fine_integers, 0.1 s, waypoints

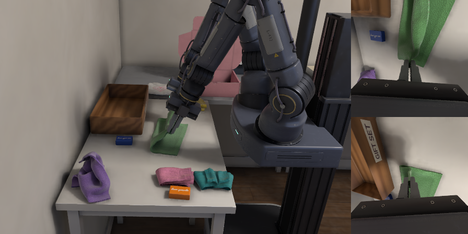R 419 -100 843, 38 9 -92, -92 2 -38, 3. L 421 108 856, 40 0 -92, -92 1 -40, 4. Base. Camera 440 1113 1371, -3 -91 -42, -100 2 3
41879,-9953,84314,-19635,19723,-3016,345,42079,10777,85552,-19858,20083,-4169,401,0,0,0

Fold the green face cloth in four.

41284,-10116,84079,-19256,19500,-3697,563,41083,10857,84969,-19594,19804,-4612,0,-6,31,1
